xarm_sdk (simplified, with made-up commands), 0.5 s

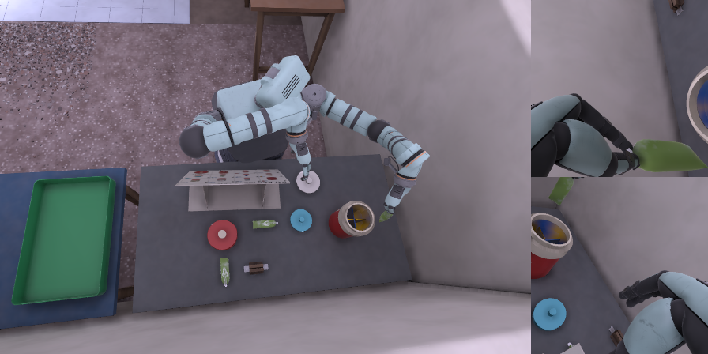R 406 -2 384, 0 0 -100, 100 0 0, 81, tips 13 -10 103, 18 89 104, 3 90 105. L 661 250 344, 47 26 -84, -48 88 0, 0, tips 13 -31 105, 13 -46 106, 6 -37 53. Base. Camera 629 -301 1172, -26 21 -94, 38 92 10
right.set_servo_cartesian([405.6, -1.9, 384.5, 180.0, 0.3, 90.0])
right.set_gripper_position(850)
right.move_thumb(12.6, -10.3, 103.3)
right.move_index(17.8, 89.0, 104.3)
right.move_middle(3.4, 89.6, 105.3)
left.set_servo_cartesian([660.6, 249.9, 343.6, -179.9, 32.4, -151.1])
left.set_gripper_position(0)
left.move_thumb(12.6, -31.0, 104.9)
left.move_index(13.4, -46.2, 105.9)
left.move_middle(5.7, -37.1, 53.4)
base.move(0.0, 0.0, 0.0)

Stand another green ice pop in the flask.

right.set_servo_cartesian([405.1, -1.5, 384.6, 179.9, 0.2, 90.1])
left.set_servo_cartesian([671.3, 223.4, 320.7, -179.6, 34.7, -155.0])
left.set_gripper_position(2)
left.move_thumb(14.0, -44.7, 100.0)
left.move_index(15.6, -32.5, 100.6)
left.move_middle(5.7, -37.0, 53.3)
base.move(0.0, -0.1, 0.0)
